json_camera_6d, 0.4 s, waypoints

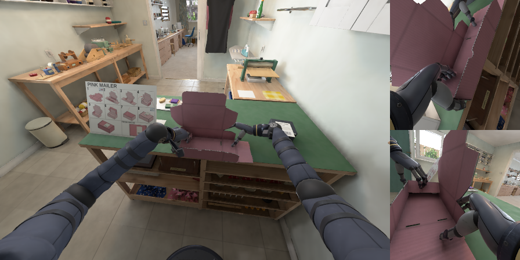R 182 40 723, -66 61 44, -60 -78 19, 91, tips 24 -4 125, 21 102 125, 4 103 125, -13 97 122, -28 98 106. L -71 79 646, -12 59 80, -69 53 -49, 73, tips 15 -3 124, 21 -90 125, 4 -92 125, -13 -95 121, -28 -93 108. Base. Head 2 42. Camera 549, 0 -74 -67
{"right": {"position": [0.182, 0.040, 0.723], "rotation": [-0.455, 0.137, -0.880, -0.598, -0.779, 0.188], "gripper": 0.091, "thumb": [0.024, -0.004, 0.125], "index": [0.021, 0.102, 0.125], "middle": [0.004, 0.103, 0.125], "ring": [-0.013, 0.097, 0.122], "little": [-0.028, 0.098, 0.106]}, "left": {"position": [-0.071, 0.079, 0.646], "rotation": [0.716, 0.610, -0.340, -0.688, 0.531, -0.495], "gripper": 0.073, "thumb": [0.015, -0.003, 0.124], "index": [0.021, -0.090, 0.125], "middle": [0.004, -0.092, 0.125], "ring": [-0.013, -0.095, 0.121], "little": [-0.028, -0.093, 0.108]}, "base": [0.000, 0.000, 0.000], "head": [0.034, 0.733]}

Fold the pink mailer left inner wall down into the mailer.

{"right": {"position": [0.180, 0.049, 0.731], "rotation": [-0.456, 0.140, -0.879, -0.594, -0.784, 0.182], "gripper": 0.096, "thumb": [0.016, -0.010, 0.124], "index": [0.021, 0.104, 0.125], "middle": [0.004, 0.105, 0.125], "ring": [-0.013, 0.105, 0.122], "little": [-0.028, 0.103, 0.103]}, "left": {"position": [-0.073, 0.069, 0.664], "rotation": [0.537, 0.773, -0.338, -0.828, 0.408, -0.384], "gripper": 0.058, "thumb": [0.015, -0.016, 0.124], "index": [0.021, -0.084, 0.126], "middle": [0.004, -0.088, 0.125], "ring": [-0.013, -0.086, 0.121], "little": [-0.027, -0.089, 0.109]}, "base": [0.000, 0.000, 0.001], "head": [0.032, 0.733]}
